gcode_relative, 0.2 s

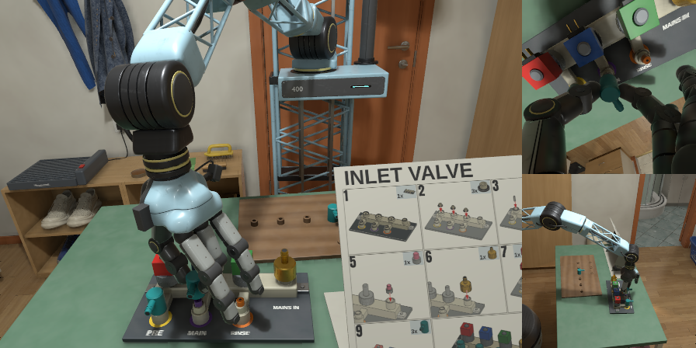R 927 -224 98, 2 5 -100, 47 88 6, 19, tips 0 -22 175, 30 95 177, 0 20 178, -30 94 177. Base. Camera 1335 -63 458, -90 -10 -42, -9 99 -6

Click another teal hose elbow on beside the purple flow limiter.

G91 G1 X-0.7 Y0.3 Z-6.6 A-0.2 B-0.3 C-1.2 S3.9
